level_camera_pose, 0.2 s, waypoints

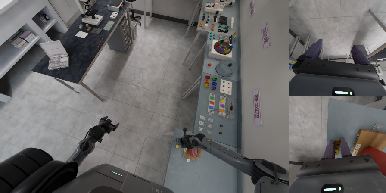R 296 953 -40, 0 100 0, 100 0 3, 22. L -254 801 103, 9 90 43, -86 -15 48, 94. Base. Camera 984, 0 93 36, 100 0 0
R574738240500600500600500503022 L436700276509590543414485548094 B500500500

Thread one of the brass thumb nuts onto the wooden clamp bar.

R575727240500600500599500511000 L437700276
